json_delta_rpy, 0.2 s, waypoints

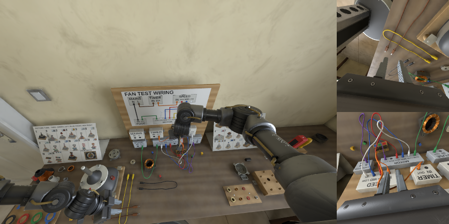R 556 -90 258, 36 3 -93, -9 100 -1, 17. L 256 240 120, 4 -42 -90, 97 25 -7, 28. Base. Camera 134 -6 864, 74 -6 -67, -7 -100 0

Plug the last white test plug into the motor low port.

{"right": {"position": {"x": -13.6, "y": -0.5, "z": 17.3}, "rotation": {"roll": -1.0, "pitch": 6.6, "yaw": -0.1}}, "left": {"position": {"x": -0.1, "y": 0.0, "z": -0.2}, "rotation": {"roll": -0.1, "pitch": 0.0, "yaw": 0.0}}}
